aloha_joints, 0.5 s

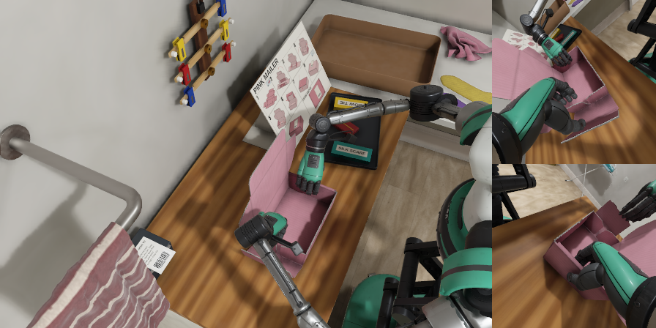R joints 54 47 -60 89 99 -72 -69, 459 -148 49, 0 1 -100, -14 99 1, 4, tips 15 38 124, 20 58 124, 4 55 125, -12 51 120, -28 56 109. L joints 58 37 -45 88 88 -90 -56, 494 132 150, 0 6 -100, 8 99 6, 48, tips 15 -14 125, 21 -77 126, 4 -77 125, -12 -77 122, -27 -79 109. Torso joints 294. Base. Camera 323 652 1195, 26 -56 -79, -93 -38 -4
[1.009, 0.649, -0.781, 1.535, 1.539, -1.563, -0.977, 0.50, 0.015, -0.014, 0.125, 0.021, -0.077, 0.126, 0.004, -0.077, 0.125, -0.012, -0.077, 0.122, -0.027, -0.079, 0.109, 0.948, 0.826, -1.051, 1.558, 1.722, -1.263, -1.202, 0.04, 0.015, 0.038, 0.124, 0.020, 0.058, 0.124, 0.004, 0.055, 0.125, -0.012, 0.051, 0.120, -0.028, 0.056, 0.109, 0.294, 0.000, 0.000, 0.000]

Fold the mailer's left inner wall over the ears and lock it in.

[0.865, 0.735, -0.570, 1.380, 1.840, -1.575, -1.264, 0.47, 0.015, -0.017, 0.125, 0.021, -0.077, 0.125, 0.004, -0.077, 0.125, -0.012, -0.077, 0.122, -0.028, -0.079, 0.109, 0.945, 0.818, -1.055, 1.547, 1.720, -1.260, -1.208, 0.00, 0.014, 0.060, 0.115, 0.020, 0.045, 0.118, 0.005, 0.050, 0.123, -0.011, 0.046, 0.118, -0.028, 0.056, 0.109, 0.294, 0.000, 0.000, 0.000]
